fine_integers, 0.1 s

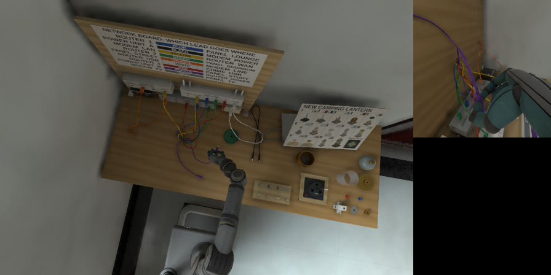R 578 42 203, 70 0 -72, 0 100 0, 2, tips 15 28 91, 15 47 92, 5 38 53. Base. Camera 407 72 1356, 19 2 -98, 18 -98 1
57837,4206,20310,-31,23700,35,241,1543,2750,9113,1531,4742,9223,528,3760,5289,0,0,0

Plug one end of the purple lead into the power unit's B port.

57920,4348,20252,-38,23711,14,0,1596,3252,8915,1650,4177,8974,527,3764,5283,711,3115,15
